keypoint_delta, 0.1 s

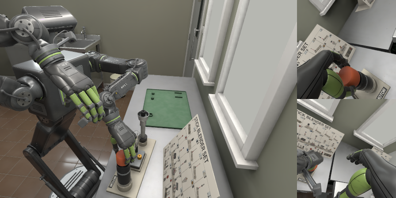R -172 279 406, 0 100 0, 92 0 -39, 96, tips 15 -12 123, 21 106 124, 4 106 125, -13 107 122, -28 104 102. L -80 531 460, 1 100 0, -76 1 65, 44, tips 15 -16 124, 23 -75 125, 6 -75 125, -10 -43 56, -22 -42 51. Base. Camera 721, 2 51 86, 100 -3 0

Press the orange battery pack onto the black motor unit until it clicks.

R500500500501500500501500500 L501505500511500490487501510t503459486i498522494m500520493r500500501l500500501 B500500500
